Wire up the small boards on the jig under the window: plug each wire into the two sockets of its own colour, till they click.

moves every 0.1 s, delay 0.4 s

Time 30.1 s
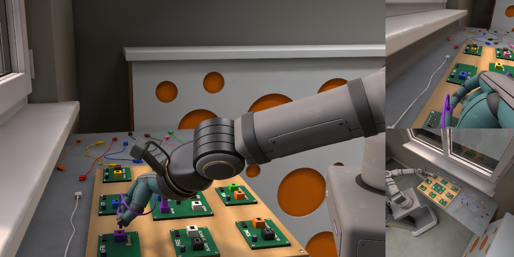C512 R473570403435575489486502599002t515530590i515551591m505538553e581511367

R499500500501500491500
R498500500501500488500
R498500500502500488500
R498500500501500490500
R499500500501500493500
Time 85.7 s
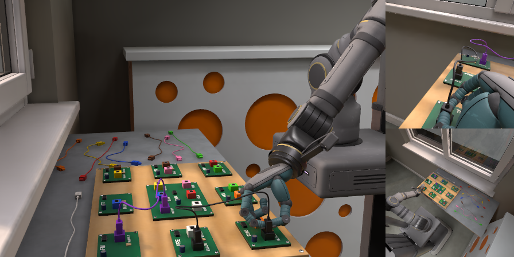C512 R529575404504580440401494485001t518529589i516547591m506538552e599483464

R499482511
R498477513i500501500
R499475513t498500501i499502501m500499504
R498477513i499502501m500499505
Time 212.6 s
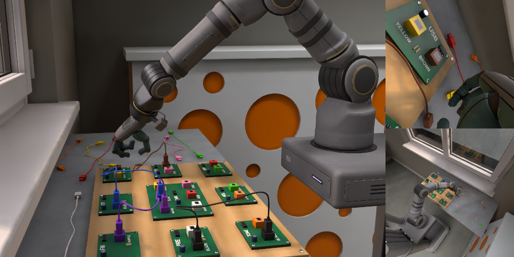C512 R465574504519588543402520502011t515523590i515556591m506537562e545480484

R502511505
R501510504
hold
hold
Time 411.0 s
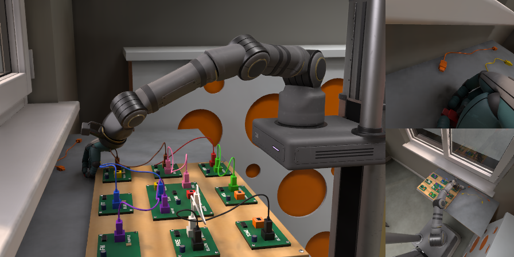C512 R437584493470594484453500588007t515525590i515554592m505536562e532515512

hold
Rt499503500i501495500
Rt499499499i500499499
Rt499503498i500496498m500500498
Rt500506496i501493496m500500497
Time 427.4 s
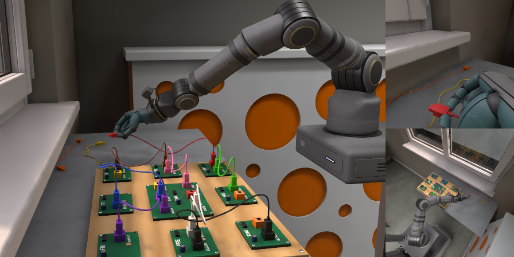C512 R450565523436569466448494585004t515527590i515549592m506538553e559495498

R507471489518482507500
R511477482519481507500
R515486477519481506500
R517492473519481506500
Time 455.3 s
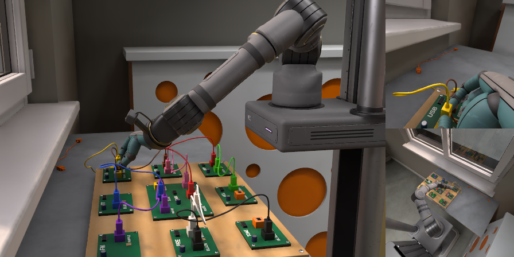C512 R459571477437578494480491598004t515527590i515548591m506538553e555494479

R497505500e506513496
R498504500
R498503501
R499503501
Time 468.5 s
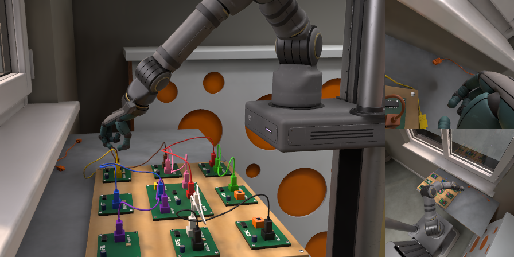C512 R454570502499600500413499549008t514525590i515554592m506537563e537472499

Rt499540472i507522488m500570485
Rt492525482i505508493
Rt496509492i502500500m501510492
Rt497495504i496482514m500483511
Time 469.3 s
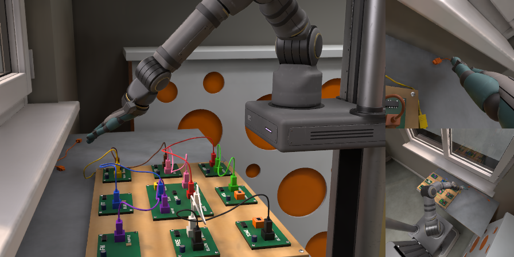C512 R454570502499600500413499549024t551585562i521617585m503628587e537472499

Rt484480495i500487498
Rt492491497i500496499m500499493
Rt495497497i500497499
Ri501504501
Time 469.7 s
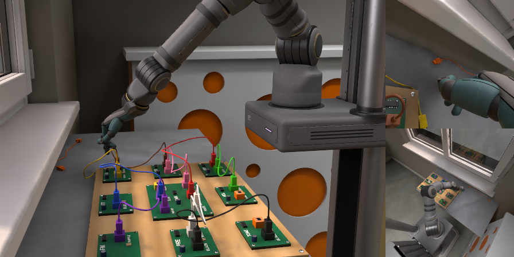C512 R454570502499600500413499549000t536558573i513557608m504543583e537472499

Ri501504501
hold
Ri501504501
Ri502504501
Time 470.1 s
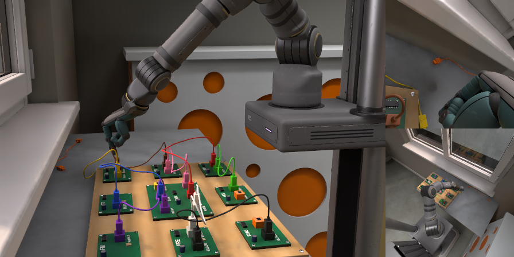C512 R454570502499600500413499549000t520539569i514543605m505537563e537472499

Ri502504501
Ri501504501
Ri500504500
Ri500504500
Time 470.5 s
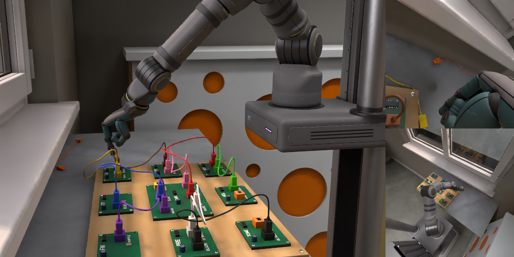C512 R454570502499600500413499549000t518538568i515547607m505537562e537472499

Ri500504500
Ri500504501
hold
Ri500504500
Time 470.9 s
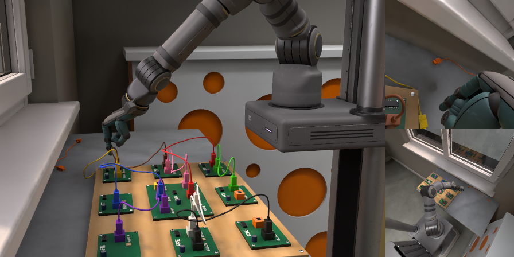C512 R454570502499600500413499549000t518538568i517552608m505537562e537472499

Ri500504500
Ri500504500
R502503500501499501500i500504500
R505506498503499504500i500504500
R509512496505498508500i500504500
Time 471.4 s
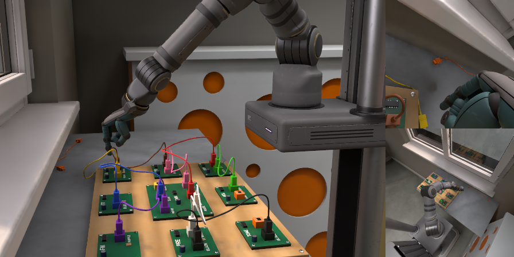C512 R454570502499600500413499549000t518538568i517555608m505537562e537472499

R512516494507497512500i500505500
R512518495507497512500i500505500
R509516496505497509500i500505500
R505514498i500506500
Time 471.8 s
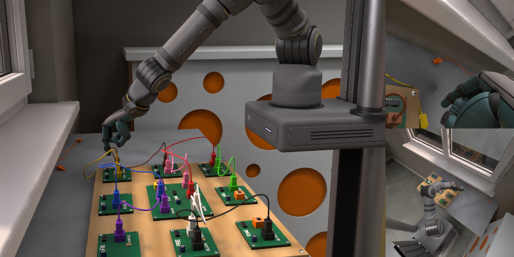C512 R454571501498600501413498549000t518538568i517560608m505537562e538473498

R502512500501499503500i501505499
R500510500i501504499
Ri500505499
Ri500508499
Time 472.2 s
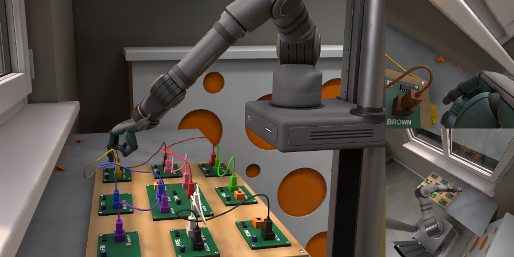C512 R457576500487599507412486546000t518538568i517566608m505537562e546481487

R500501501i500508499
Ri500508499
Ri500506499
hold
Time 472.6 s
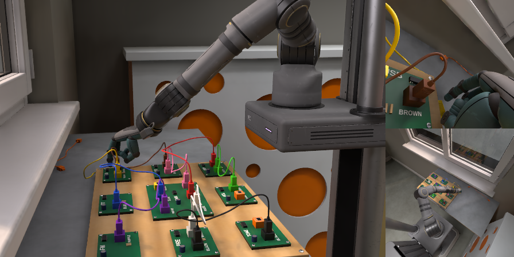C512 R457579499485599508412483545003t518538568i517572607m505537562e548486484

R503500500
R507500498
R512500495
R515500494
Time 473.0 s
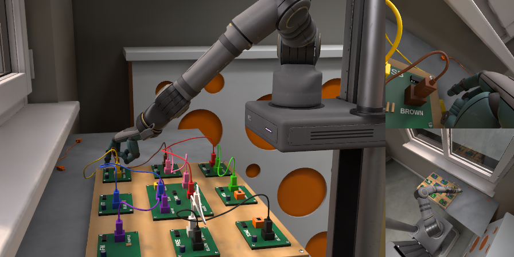C512 R458579500485598508412483545009t518538568i517582606m505537562e548486484

R514502494
R510504496
R505505499
R501504500
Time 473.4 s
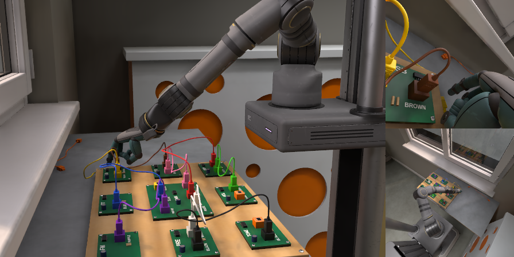C512 R460579499485598508412483545009t518538568i517583606m505537562e549486484

R499502503500499500500
R498501506500495500500
R498501512500490500500i501502499
R496501519500483499500i501503499
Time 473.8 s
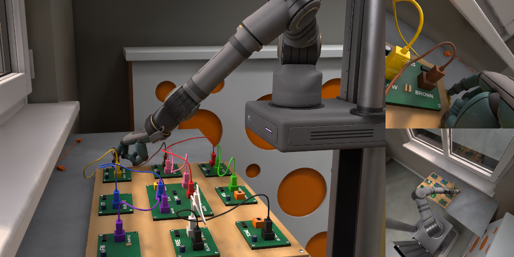C512 R463581497485598508412483545009t518538568i517583606m505537562e553486483

R496501524500479499500i502504499
R495500527500476499500i501500500
R494499528500475500500i500498500e494519496
R493499529500475500500i499497501e491522496
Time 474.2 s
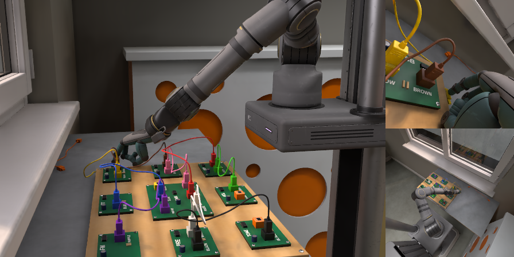C512 R462581499484598507410482540010t518538568i518584605m505537562e553487482

R493500529500475500500e487525497
R493500528499475500500e480524501
R492500528499475500500e474522505
R491499528499474500500i500499500e467521510
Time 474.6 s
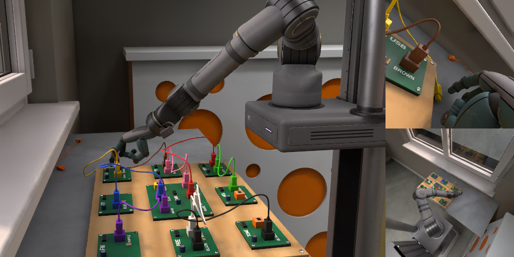C512 R461581506483599504403483517010t518538568i519585605m505537562e552489482

R490499528500474500500e464521514
R490499528500474500500e462521517
R490500527500475500500
R489500526499475500500
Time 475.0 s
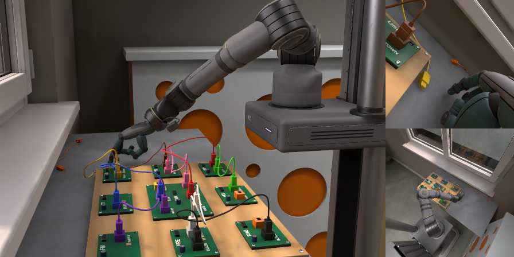C512 R458581514483599499402483492009t518538568i518584606m505537562e547497481

R490500524499477500500
R491500521499481500500
R494500516500486500500
hold
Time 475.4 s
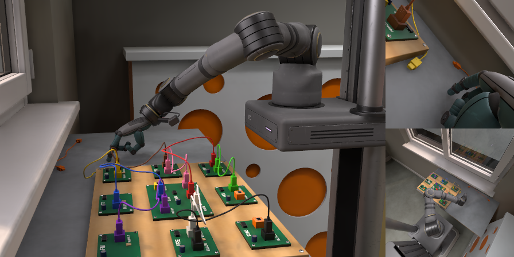C512 R455581522484599495408483466009t518538568i518583606m505537562e536503486

hold
hold
hold
hold
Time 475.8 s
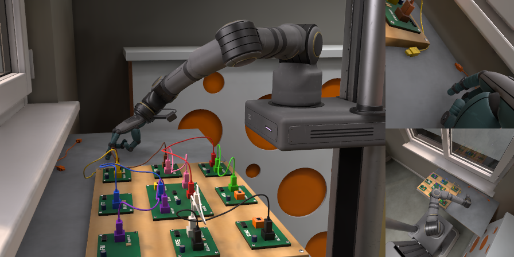C512 R453581528485599491416483448009t518538568i518583606m505537562e526507493

R500492499
R500485496e505492496
R501473491500502499500e513486489
R501467484500504498500
R501468475501510496500
R500475466502515494500
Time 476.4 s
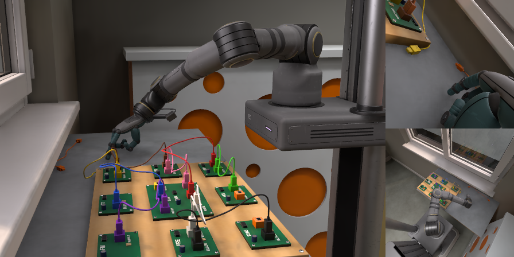C512 R453581529485599491417483447009t518538568i518583606m505537562e525507494

R500484460503519493500e539481477
R499490457503521492500e539485479
R499494458503522492500e536488483
R499495459503521492500e532487487
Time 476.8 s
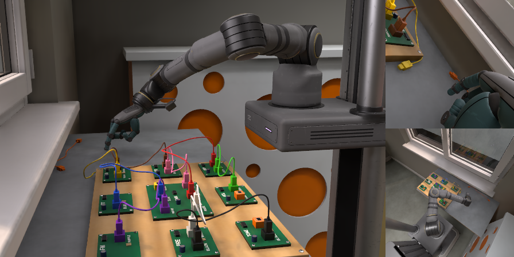C512 R453573525487599492415484450009t518538568i518583606m505537562e529502491

R499496465503518493500e524491491
R499496472502514495500e517494494
R499497483501510497500e510496497
R499498491
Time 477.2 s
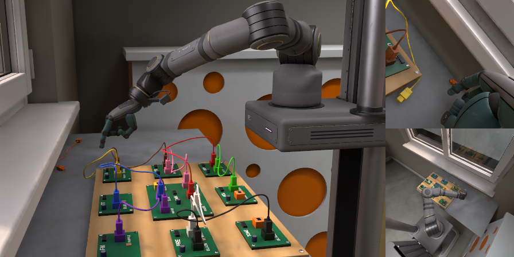C512 R453569513494600497406493468009t518538568i518583606m505537562e540497484

hold
hold
hold
hold
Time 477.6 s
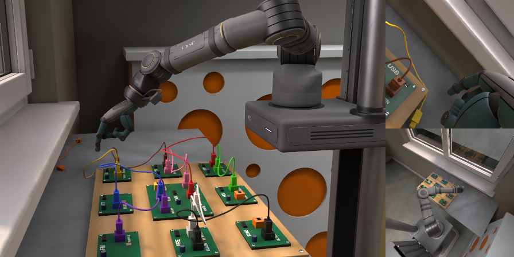C512 R453568503500600500401500484009t518538568i518583606m505537562e547494482

hold
Rt500500507i499501500
Rt498492524i497503499
Rt496471535i496505499
Rt495455527i496505499
Rt496460512
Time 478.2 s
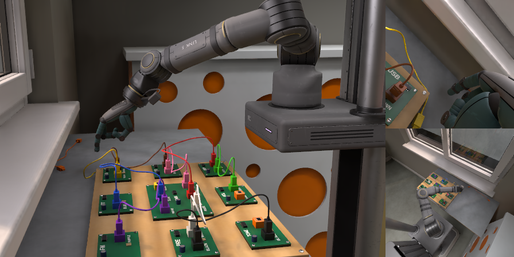C512 R453567502500600500401500486009t518538568i518583606m505537562e547494482

hold
Rt499490498
hold
hold
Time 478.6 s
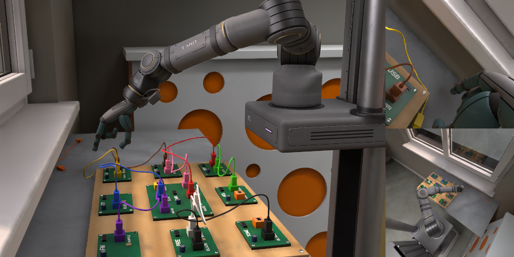C512 R453567502500600500401500486035t515515603i514588604m505537562e547494482

hold
R500502501t500502501i500497501
R500504501t500507501i499492499
R500506501t501510497i500488492
R499507501t500511494i500489489
R499507501i500490488
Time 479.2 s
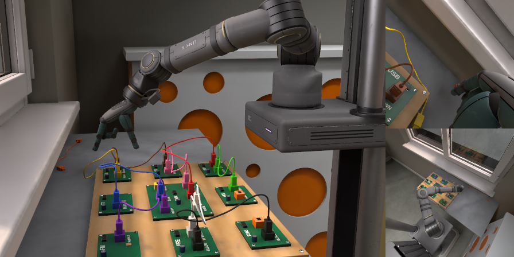C512 R453567502500600500401500486059t512490603i513587604m505537562e547494482

R499508501t501503495i501490493
R500508501t496498492i500497496
R500508501i500498499
R500508501t499500488i500498500
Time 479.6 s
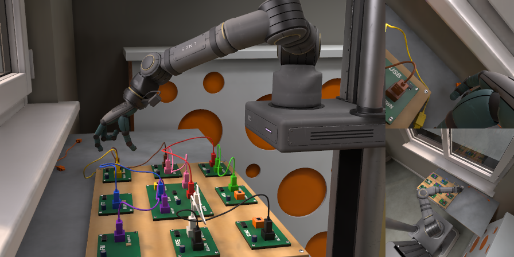C512 R453569502500600500401500486042t512500602i513573599m505537562e547495482

R500508501t500507492
R500508501t500500499i500498500
R500508501t500503500i501495499m500500499
R500508501t500501498i500500499m501500500
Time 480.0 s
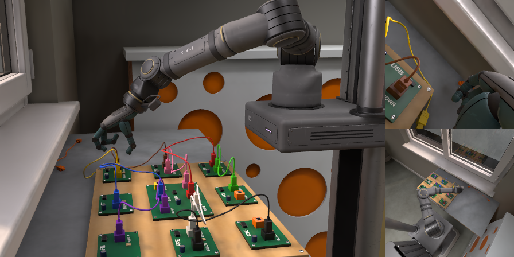C512 R453571502500600500401500486032t513507598i513566591m505537562e546496482

R500508501t500503497i500501500
R499507501t500502498m500500501
R499507500t500502499i500499500
Rt500504499i500495499m500500499
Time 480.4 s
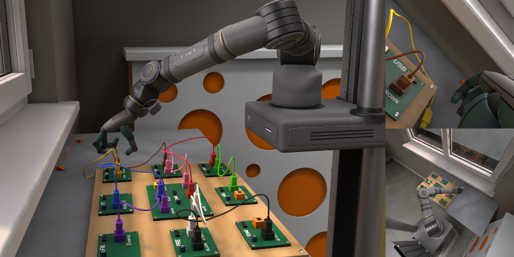C512 R453574503500600500401500486027t513510593i514563591m505537562e546497482

Rt500501500i500499500m499500500
R500501501t501501500i500502500m500499500
Rm500500501
hold
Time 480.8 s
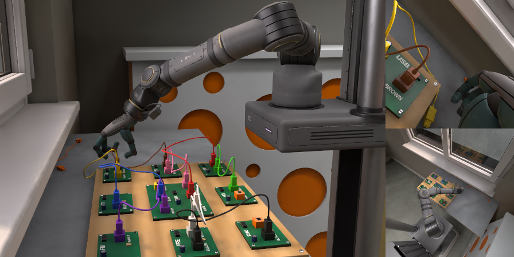C512 R453576503500600500401500486024t513513591i514563591m505537562e545498482

hold
R500506501500499500500e499508499
R500513500500498501500
R500517500
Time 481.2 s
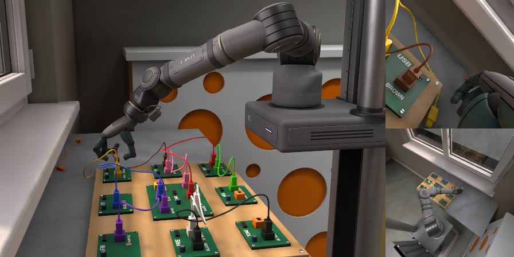C512 R453577503500600500401500486022t514515590i514563591m505536563e545499482

R500518500
R500515501
R500513501
hold
hold
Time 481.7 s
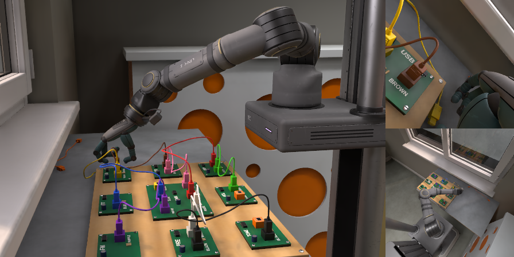C512 R453580502500600500401500485022t514515590i514564591m505537563e545501482

hold
hold
Rt500502500i500498500
Rt500504500i500496501
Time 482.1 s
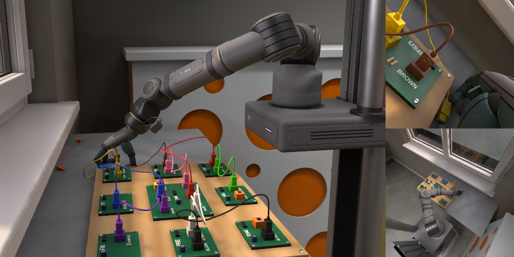C512 R453584502499600500401500484022t514515590i514564591m505537563e544504482

Rt500504500i500496501
Rt500504500i500496500
Ri500496500
Rt500502500
Rt500502500i500498500
Rt500499500m500500499
